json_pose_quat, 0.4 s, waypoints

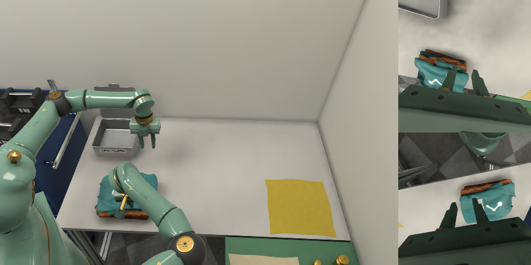R 372 75 191, 9 12 -99, -82 58 0, 36. L 526 297 186, -10 -14 -99, 82 -58 0, 35. Base. Camera 252 -489 1131, 38 56 -74, 83 -56 -1
{"right": {"position": [0.372, 0.075, 0.191], "rotation": [0.069, -0.459, 0.885, 0.033], "gripper": 0.036}, "left": {"position": [0.526, 0.297, 0.186], "rotation": [0.040, 0.885, 0.458, -0.076], "gripper": 0.035}, "base": [0.000, 0.000, 0.000]}

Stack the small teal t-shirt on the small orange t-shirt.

{"right": {"position": [0.395, 0.070, 0.179], "rotation": [0.088, -0.458, 0.883, 0.054], "gripper": 0.025}, "left": {"position": [0.531, 0.263, 0.177], "rotation": [0.038, 0.883, 0.458, -0.096], "gripper": 0.025}}
